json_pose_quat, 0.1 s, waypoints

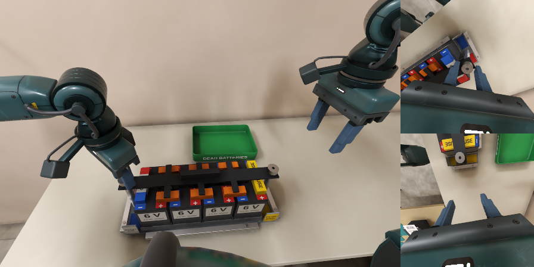R 338 -319 232, -1 0 -100, 100 1 -1, 60. L 368 113 146, 0 0 -100, 75 67 0, 35. Base. Head -10 42. Camera 112 -15 486, 73 -13 -67, -17 -98 0
{"right": {"position": [0.338, -0.319, 0.232], "rotation": [0.005, -0.702, -0.712, 0.005], "gripper": 0.060}, "left": {"position": [0.368, 0.113, 0.146], "rotation": [0.001, -0.409, -0.913, 0.000], "gripper": 0.035}, "base": [0.000, 0.000, 0.000], "head": [-0.175, 0.733]}

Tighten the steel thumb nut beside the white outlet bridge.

{"right": {"rotation": [0.004, -0.704, -0.710, 0.003]}, "left": {"position": [0.368, 0.113, 0.162], "rotation": [0.002, -0.408, -0.913, -0.002]}}
